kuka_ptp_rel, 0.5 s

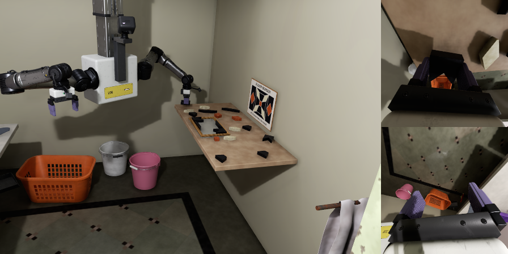R joints 154 84 -134 111 103 -106 27, 378 -492 1131, 0 0 -100, 0 -100 0, 94. L joints 76 133 -107 119 85 -61 27, 82 629 875, 1 0 -100, 65 -76 0, 58. Torso joints 300. Base. Camera 1683 -1077 1636, -62 68 -39, 72 69 6

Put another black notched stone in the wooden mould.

R: PTP_REL {A1 -0.06, A2 0.23, A3 -0.09, A4 0.21, A5 -0.18, A6 0.07, A7 0.04}
L: PTP_REL {A1 1.71, A2 -13.82, A3 5.55, A4 0.17, A5 -0.65, A6 -6.13, A7 20.37}
L: GRIP(49.3)
SET_torso({t1 1.8})
